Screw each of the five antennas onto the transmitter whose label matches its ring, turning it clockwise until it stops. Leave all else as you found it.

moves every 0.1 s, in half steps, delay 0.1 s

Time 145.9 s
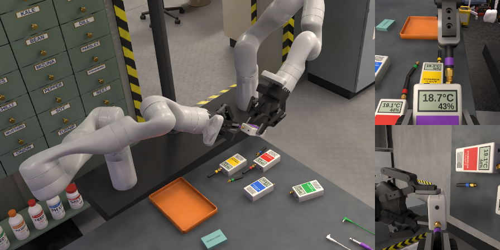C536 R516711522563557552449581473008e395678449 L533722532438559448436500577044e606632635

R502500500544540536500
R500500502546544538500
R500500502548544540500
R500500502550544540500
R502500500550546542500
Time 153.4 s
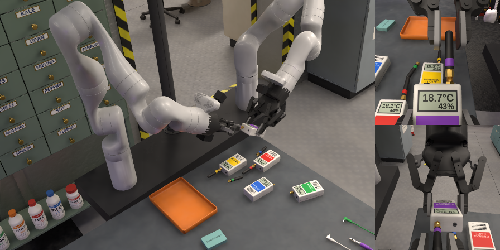C536 R516711522563557552570487430019e415614510 L533722532438559448436500577044e606632635

R500500500458464466500e451524448
R500500500458462466500e449530442
R500500500460462466500e455532444
R500500500460464466500e466526458
R500500500460464466500e474520467
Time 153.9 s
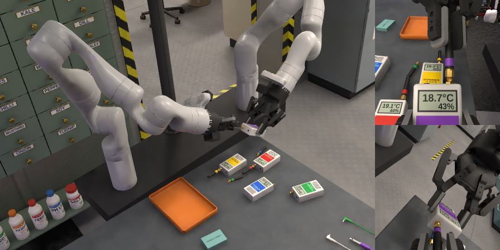C536 R517711522563557553576442472019e403621496 L533722532438559448436500577044e606632635

R500500500460464466500e479520471
R500500500458464466500e479522469
R500500502456460466500
R500500500456460464500
R500500500456458462500
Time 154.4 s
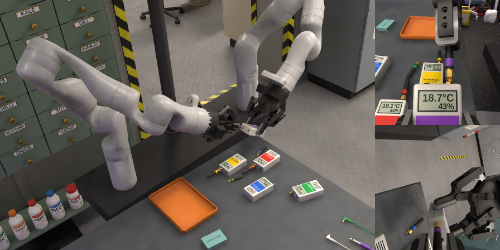C536 R517711522563558552552419527019e397628487 L533722532438559448436500577044e606632635

R498500500452456460500
R500500498452456460500
R500500500450456458500
R500500500448454456500
R498500502448452456500
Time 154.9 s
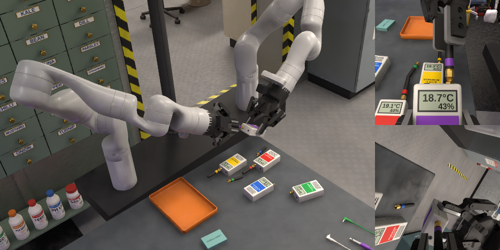C536 R516711522563557552498434575019e392637477 L533722532438559448436500577044e606632635

R500500500448452456500
R500500500446452457500
R500500500446450457500
R500500502446450457500
R502500500446452455500
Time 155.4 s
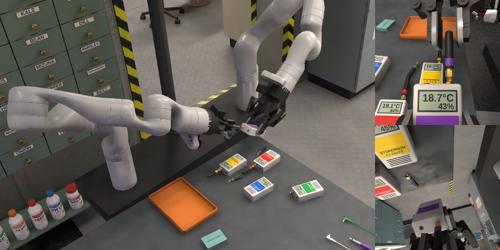C536 R516711522563557553441491580019e390649467 L533722532438559448436500576044e606632635

R500500502448452454500
R500500500448452456500
R500500502448452458500
R500500500448454458500
R500500500450456460500
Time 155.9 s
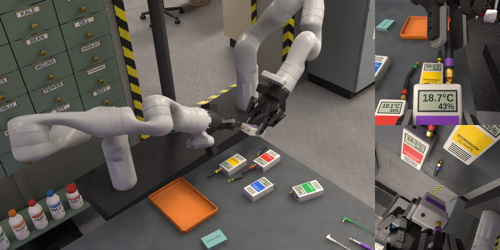C536 R516711522563557553423554534019e391663457 L533722532438559448436500577044e606632635

R500500500452456462500
R502500500454458462500
R500500500456460464500
R500500502463466470500
R500500500473476477500
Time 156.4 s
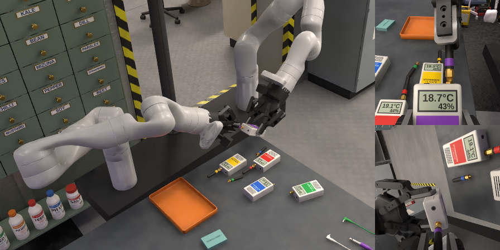C536 R516711522563557552447581475019e394676450 L533722532438559448436500577044e606632635

R500500500485488489500
R500500500496496498500
hold
R500500500500500500481
hold
